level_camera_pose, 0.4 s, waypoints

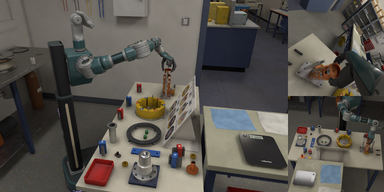R 182 594 1591, -4 98 -18, 98 0 -21, 51, tips 15 12 124, 24 77 125, 7 79 125, -10 42 56, -22 42 51. Base. Camera 1601, 0 46 89, 100 0 0
R546649648496598482598500479051t500500500i500500500m500500500r500500500l500500500 B500500500

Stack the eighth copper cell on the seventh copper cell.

R545650648496598481598500479036t501519497i499490498m500491498r500499501
